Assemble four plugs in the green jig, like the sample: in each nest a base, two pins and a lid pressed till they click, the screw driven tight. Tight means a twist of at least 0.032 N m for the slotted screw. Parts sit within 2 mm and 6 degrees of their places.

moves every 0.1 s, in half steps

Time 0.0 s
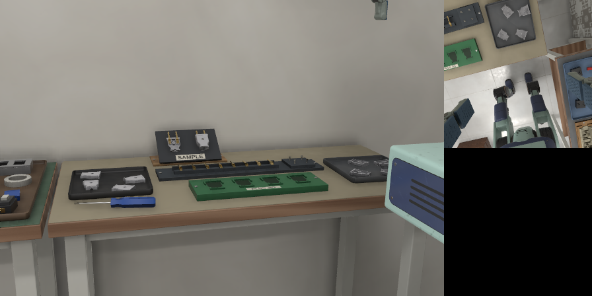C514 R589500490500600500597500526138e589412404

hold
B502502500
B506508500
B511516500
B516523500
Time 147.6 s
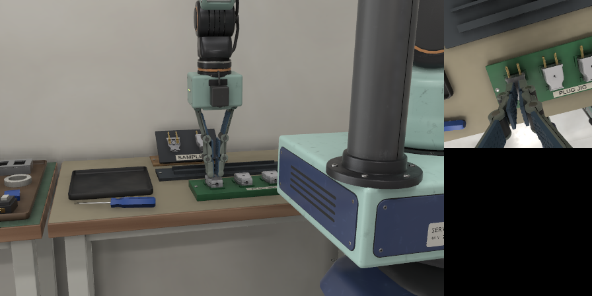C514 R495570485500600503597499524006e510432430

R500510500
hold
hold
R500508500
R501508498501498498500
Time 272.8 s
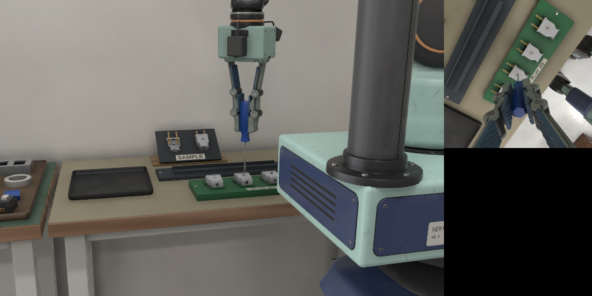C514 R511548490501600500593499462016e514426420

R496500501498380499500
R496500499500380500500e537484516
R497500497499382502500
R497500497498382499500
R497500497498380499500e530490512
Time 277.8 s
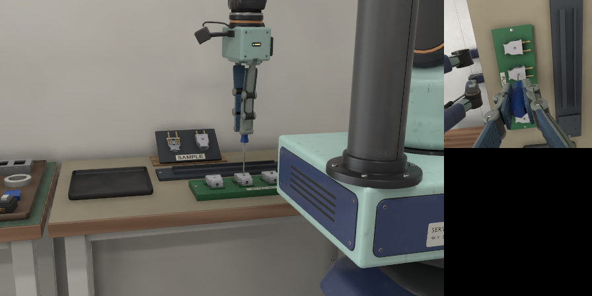C514 R510549488499600501453499588016e534419428

R502504501500450500500
R497504503500480500500
R497502505500498500500
R499502504500514500500
R500504500500524500500
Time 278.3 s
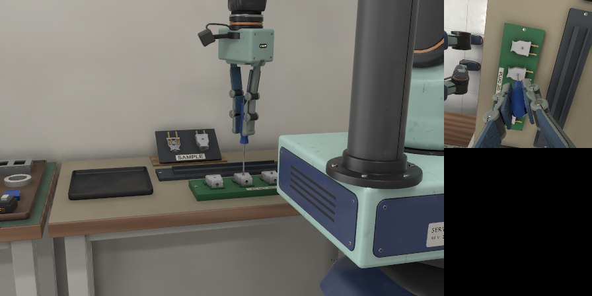C514 R510549489499600500438499578016e534419430

R501502498500516500500
R501500498500506500500
hold
hold
R499502502500550500500
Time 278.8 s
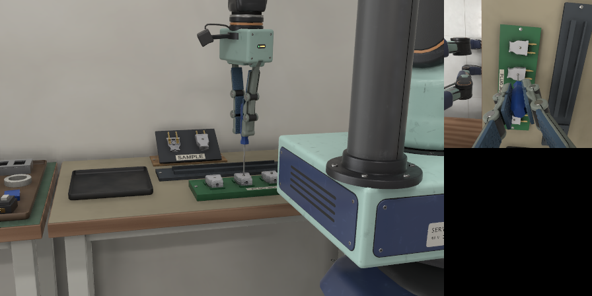C514 R510549489499600500444499583016e534419430

R498502501501600498500e473506487
R498502501501616498500
R499502502501618498500
R501502502500620500500e467510485
R503502503502620501500
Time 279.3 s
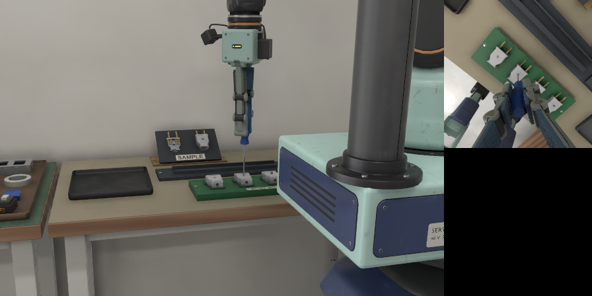C514 R510550489500600500542500591016e527421426

R503502503502620501500
R503502503500620500500e461514483
R503502503501620498500
R504502501501620498500
R504502499502622499500
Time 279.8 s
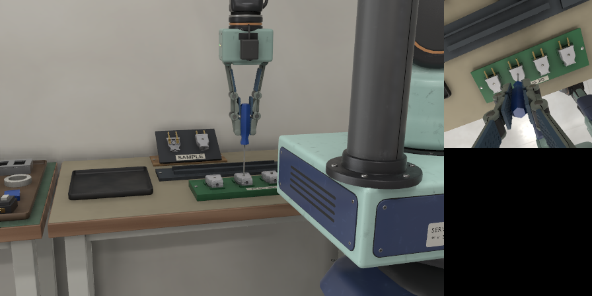C514 R510550490500600500600500502016e517425422

R504502499502622499500e452526477
R504502499501620498500
R502500499501612498500
R502496499501570498500
R500492500500516500500
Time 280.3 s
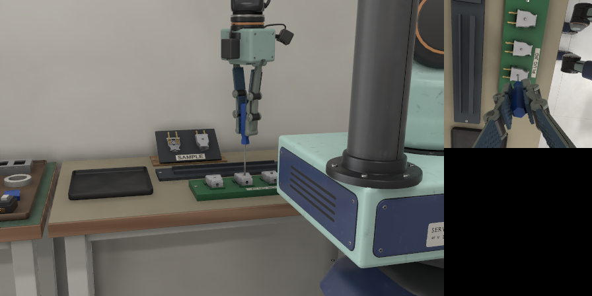C514 R511549489501600499558499418016e508431417

R499492502500454500500e514490504
R498496501498406499500e530480512
R496500501498384499500
R495500503500380500500
R496500501500380500500e541478517
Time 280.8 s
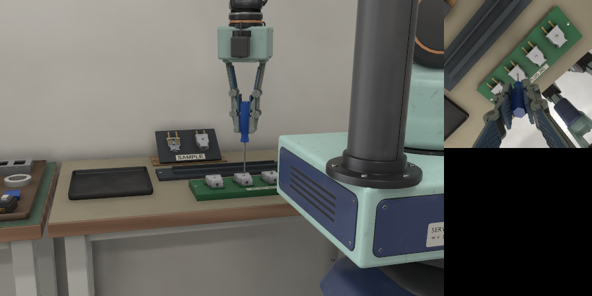C514 R510548490501600500599499484016e516425421

R496500499500382500500
R497500497498380499500
R497500497498380499500e533486515
R497500497500380500500
R497500495500380500500
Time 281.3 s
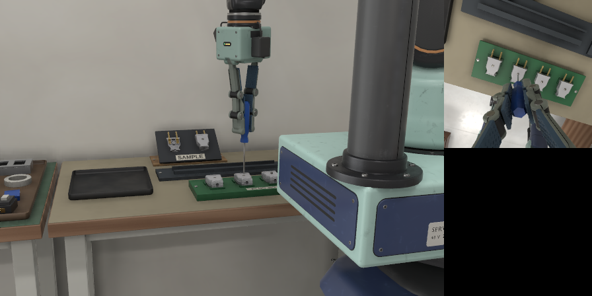C514 R509549489501600501557499582016e526421425

R501500496498380499500e530490512
R501500496498382499500
R501502496500382500500
R501502496499386502500
R503502497498416499500e513498507
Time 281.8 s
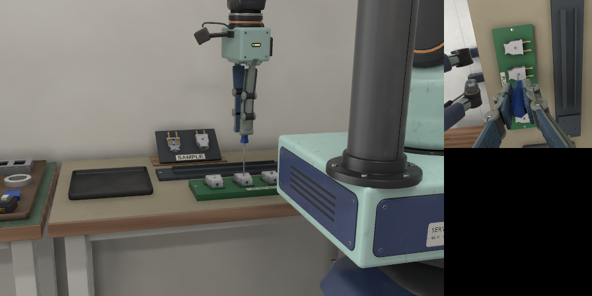C514 R510549488499600501452499588016e534419429

R502504501500452500500
R499504504500480500500
R498502506500498500500
R499502504500514500500
R501504498500524500500
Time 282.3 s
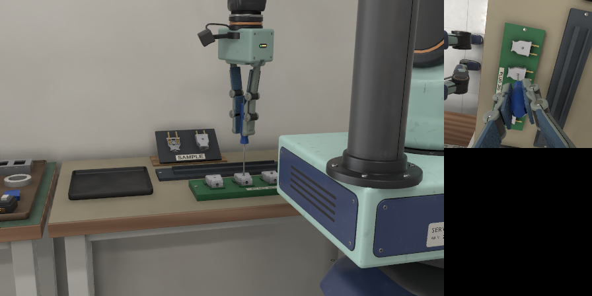C514 R510549489499600500437499578016e534419430

R501502498500518500500
hold
hold
R500502500499550502500
R502502501501600502500
